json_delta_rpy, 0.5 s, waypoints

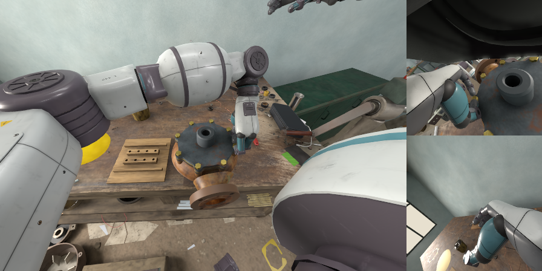R 545 -679 508, 31 87 -38, 94 -34 -2, 84, tips 21 6 153, 30 110 155, 6 110 155. L 354 -319 182, -3 4 -100, 83 -55 -4, 3, tips 26 -41 134, 29 -73 136, 9 -56 79. Base. Head -38 48. Camera 201 -49 557, 53 -42 -74, -62 -78 0

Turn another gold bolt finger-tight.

{"right": {"position": {"x": 1.2, "y": 0.2, "z": -0.5}, "rotation": {"roll": 0.0, "pitch": 0.1, "yaw": 0.0}, "thumb": {"thumb_x": -0.4, "thumb_y": 0.0, "thumb_z": 0.0}, "index": {"index_x": 0.1, "index_y": 0.2, "index_z": 0.0}, "middle": {"middle_x": -0.2, "middle_y": 0.7, "middle_z": 0.0}}, "left": {"position": {"x": 2.4, "y": 1.4, "z": -2.5}, "rotation": {"roll": 0.5, "pitch": -0.3, "yaw": -15.2}, "grip": 0.00, "thumb": {"thumb_x": 0.2, "thumb_y": -18.6, "thumb_z": -9.5}, "index": {"index_x": 1.6, "index_y": 18.9, "index_z": -11.5}, "middle": {"middle_x": 0.0, "middle_y": 0.0, "middle_z": 0.7}}, "base": {"forward": 0.0, "left": 0.1, "turn_left": 0.0}}
